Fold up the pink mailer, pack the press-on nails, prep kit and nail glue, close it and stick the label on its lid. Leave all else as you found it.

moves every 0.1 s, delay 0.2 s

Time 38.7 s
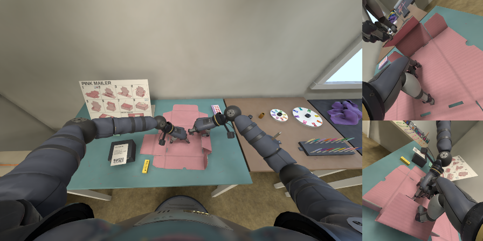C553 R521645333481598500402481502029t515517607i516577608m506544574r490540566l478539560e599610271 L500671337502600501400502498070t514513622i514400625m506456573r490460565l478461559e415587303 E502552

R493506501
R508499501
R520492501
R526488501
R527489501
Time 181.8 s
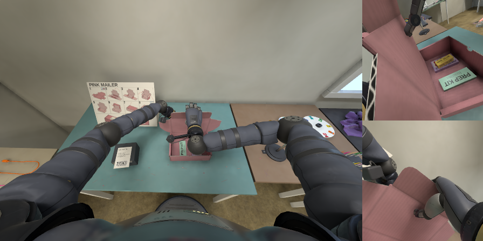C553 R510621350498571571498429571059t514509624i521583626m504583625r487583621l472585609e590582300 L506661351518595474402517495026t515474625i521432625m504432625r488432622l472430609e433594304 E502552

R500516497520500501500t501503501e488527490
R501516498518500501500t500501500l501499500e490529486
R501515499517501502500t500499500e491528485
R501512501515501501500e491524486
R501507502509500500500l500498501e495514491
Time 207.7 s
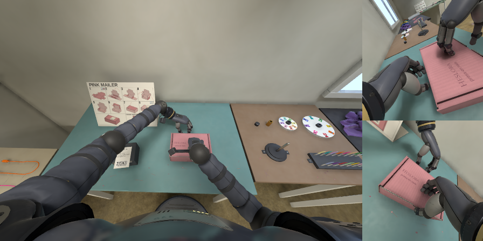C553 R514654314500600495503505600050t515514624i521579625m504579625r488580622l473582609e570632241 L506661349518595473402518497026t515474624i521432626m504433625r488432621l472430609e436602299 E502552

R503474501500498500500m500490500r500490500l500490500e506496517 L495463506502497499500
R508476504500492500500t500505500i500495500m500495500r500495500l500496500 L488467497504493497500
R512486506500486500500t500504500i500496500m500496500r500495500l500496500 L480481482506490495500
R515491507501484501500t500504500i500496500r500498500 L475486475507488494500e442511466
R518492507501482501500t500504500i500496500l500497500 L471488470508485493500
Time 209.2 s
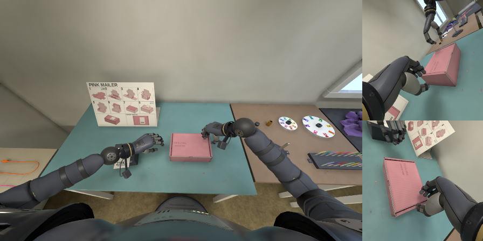C553 R538640324501600498428502569029t515525624i521569625m504569625r488570622l473572609e606614253 L470646316544585531430553453026t515474624i521432626m504433625r488432621l472430609e375595242 E502552

R512496505501488501500 L480507481506491497500
R512496505500488501500 L480507481505491497500
R513497506500488500500 L479508481505491496500
R517497508500484500500 L471511477507488495500
R520495509501479501500 L464512472510484494500
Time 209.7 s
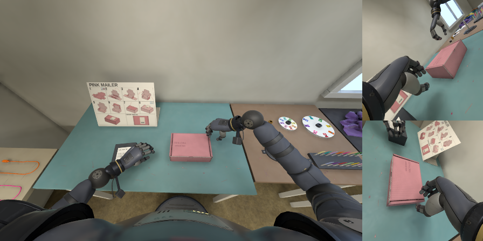C553 R545637328501600499413501549030t515525624i521569625m504569625r488570622l473572609e612607257 L458650305543576548444565448026t515474624i521432626m504433625r488432621l472430609e394607201 E502552

R517495507501483501500 L459513468511482493500e577505450
R509498503500492500500 L454514466512480491500e570502468
L449513468513478490500e561504484
L446511471514477490500e549508498
R499500500500500500500 L459507480511482492500e531508505
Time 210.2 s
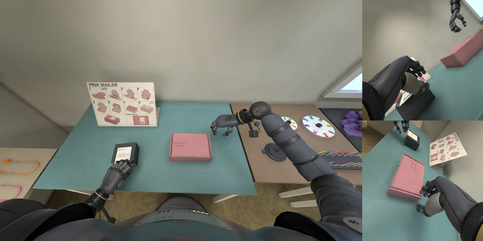C553 R552636331500600500404500527030t515525624i521569625m504569625r488570622l473572609e614603261 L436655290533560573471580448026t515474624i521432626m504433625r488432621l472430609e426609179 E502552

L482503492505491496500e513505504
hold
hold
hold
L500500501
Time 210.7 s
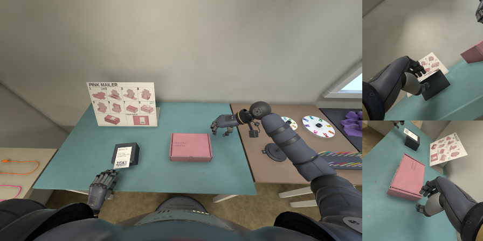C553 R552636331500600500404500527030t515525624i521569625m504569625r488570622l473572609e614603260 L422657283520547586489588454026t515474624i521432626m504433625r488432621l472430609e441612178 E502552

hold
L500501501
hold
L500500501
hold
hold
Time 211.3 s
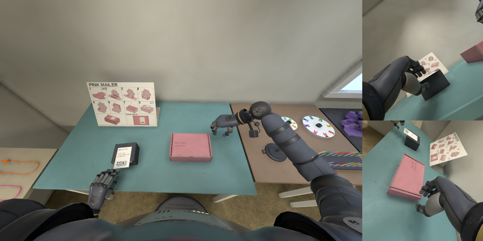C553 R552636331500600500404500527030t515525624i521569625m504569625r488570622l473572609e614603260 L422657284521547586489588454026t515474624i521432626m504433625r488432621l472430609e441612179 E502552

L502500507
L504500514
L504500517
L504500517
L504500517e497506508
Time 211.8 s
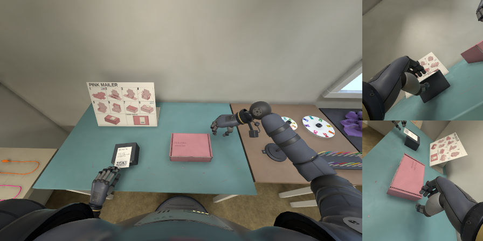C553 R552636331500600500404500527030t515525624i521569625m504569625r488570622l473572609e614603260 L423657289521547586489588454026t515474624i521432626m504433625r488432621l472430609e441614181 E502552

L503499515e496505507
L502499509
hold
R500500500
hold
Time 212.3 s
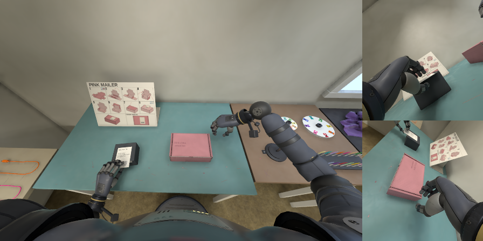C553 R552636331500600500404500527030t515525624i521569625m504569625r488570622l473572609e614603260 L424657295521547586489588454026t515474624i521432626m504433625r488432621l472430609e440616184 E502552

hold
hold
L499501499
hold
L500500499
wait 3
Lt500495500i500506500m500505500r500504500l500505500
hold
Lt500495500i500506500m500505500r500504500l500505500
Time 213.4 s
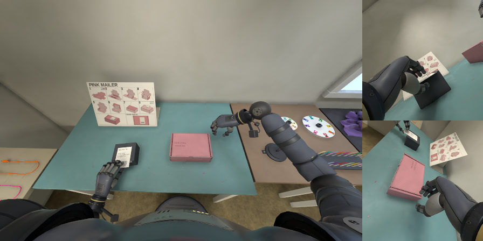C553 R552636331500600500404500527030t515525624i521569625m504569625r488570622l473572609e614603260 L424657294521547586489588454026t515474624i521432626m504433625r488432621l472430609e440616184 E502552

Lt500496500i500506500m500505500r500504500l500505500
Lt500496500i500506500m500505500r500504500l500505500
Lt500496500i500506500m500505500r500504500l500505500
Lt500496500i500506500m500505500r500505500l500505500
Lt500496500i500506500m500505500r500504500l500505500
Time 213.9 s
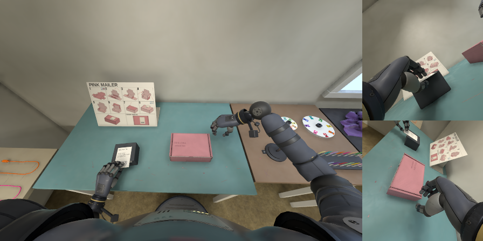C553 R552636331500600500404500527030t515525624i521569625m504569625r488570622l473572609e614603260 L424657294521547586489588454009t515466624i521442626m504441625r488439621l472439609e440616184 E502552

Lt500496500m500505500r500505500l500505500
Lt500495500m500505500r500505500l500504500
Lt500494500m500501500r500505500
Lt500495498i499506498m500502499r500507500l500505500
Lt501491496i499508497m500503497
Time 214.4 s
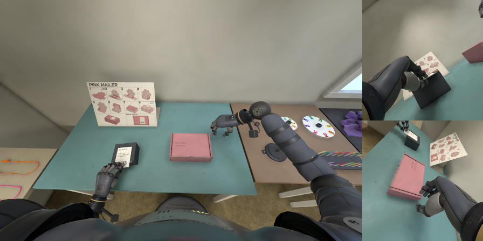C553 R552636331500600500404500527030t515525624i521569625m504569625r488570622l473572609e614603261 L424657294521547586489588454001t515463625i521447626m504447626r488447622l472446609e440616184 E502552

Lt501488495i499511496m500505497
L500497501500500500500t501487495i499509497
L500492501m500502499
L499488502
L499485503r500502499
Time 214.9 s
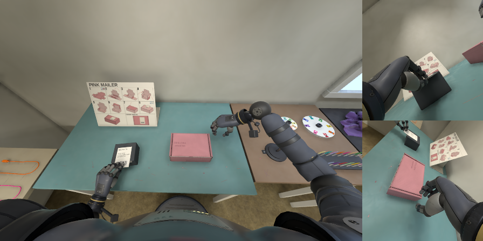C553 R552636331500600500404500527030t515525624i521569625m504569625r488570622l473572609e614603261 L424656295521547586489588455000t515462624i521449626m504449625r487451622l472451609e440616184 E502552

L499483504t501490497
L499483505e494496495
L499482506e493496496
L499481507m501503499e494496497
L499479508e494496497
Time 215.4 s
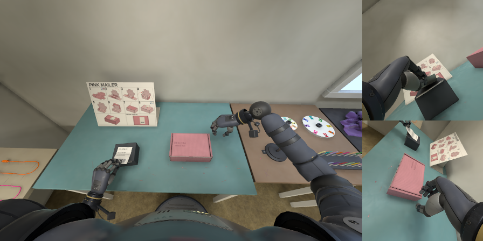C553 R552636331500600500404500527030t515525624i521569625m504569625r488570622l473572609e614603261 L424648297521547586489588454000t515460624i521450626m504449625r487454621l472451609e439614181 E502552

L500477508e493496497
L500475506e492495495
L499473503e491493493
L499477501e493493494
L500489500
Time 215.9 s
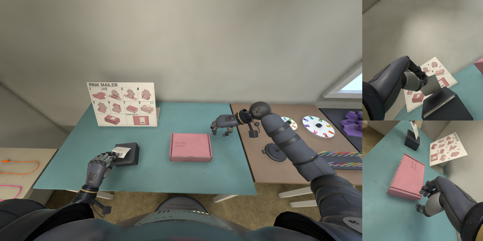C553 R552636331500600500404500527030t515525624i521569625m504569625r488570622l473572609e614603260 L424636300521547586489588454000t515460624i521450626m504448625r487454621l472451609e435612179 E502552

Li500506498m500504498
hold
L500500501
L511500505497497501500
L532500512491492502500
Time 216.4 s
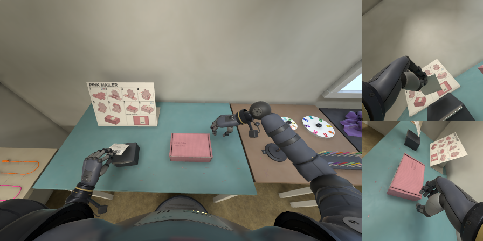C553 R552636331500600500404500527030t515525624i521569625m504569625r488570622l473572609e614603260 L423630301521547586489588454000t515461624i521450626m504449625r487454621l472451609e433610178 E502552

L546499516486488502500e505495494
L549497518485487502500
L548497517486489502500
L546497517487490501500
L545498517488491501500m500505497e483528540
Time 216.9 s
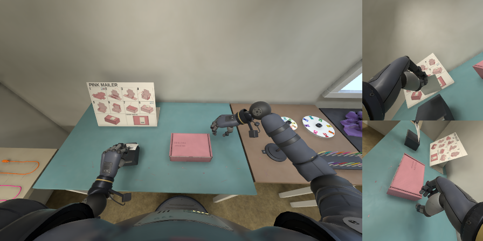C553 R551636331500600500404500527030t515525624i521569625m504569625r488570622l473572609e614603261 L440631307506562578495578438000t515461624i522450626m504449625r487454621l472451609e433609177 E502552

L547498516489493500500e496532548
L549497514491496499500e503530550
L549498513494499498500e506525550
L547498512498502497500e504520548
L546499510501505496500e503514540
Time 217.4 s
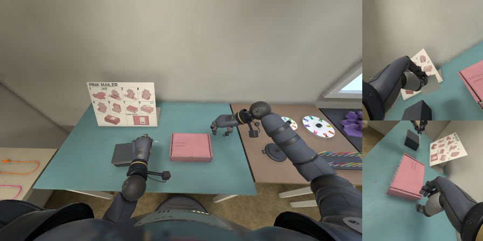C553 R552636331500600500404500527030t515525624i521569625m504569625r488570622l473572609e614603260 L466629316495577564505564423000t515461624i522450626m504449624r487454621l472451609e428624198 E502552

L546500508505508495500e500509534
L547501507508510493500e500506527
L547502506510511492500e497504527
L547503504512512491500e499503523
L546505504514513491500
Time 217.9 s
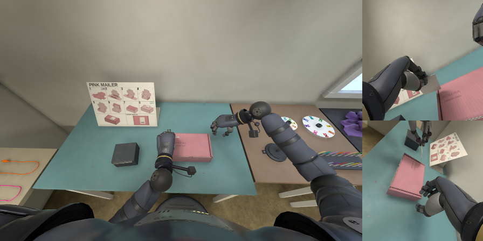C553 R552636331500600500404500527030t515525624i521569625m504569625r488570622l473572609e614603260 L493629322508573567502568426000t515461624i522450626m504449624r487454621l472451609e430631219 E502552

L546506503515514491500
L536506501512511493500
L517503500505506496500
L503500500501502499500
hold
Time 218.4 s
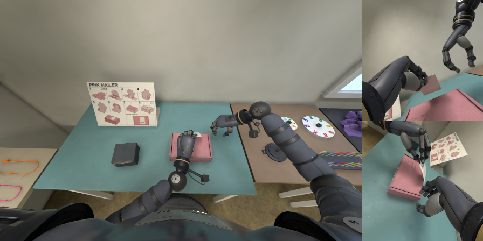C553 R552636331500600500404500527030t515525624i521569625m504569625r488570622l473572609e614603260 L518631324534552578499583445000t515461624i522450626m504449624r487454621l472451609e433633230 E502552

hold
hold
hold
L500499501t502491497
hold
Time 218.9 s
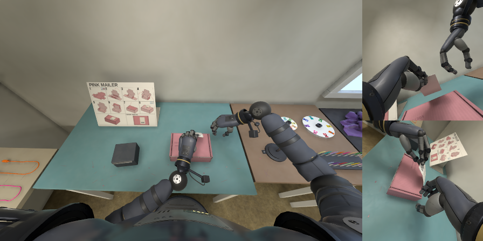C553 R552636331500600500404500527030t515525624i521569625m504569625r488570622l473572609e614603260 L519631324536551578498584446000t515461624i522450626m504449624r487454621l472451609e432633231 E502552

hold
hold
L500507498500496499500
L500513496500493499500
L500514497500495500500
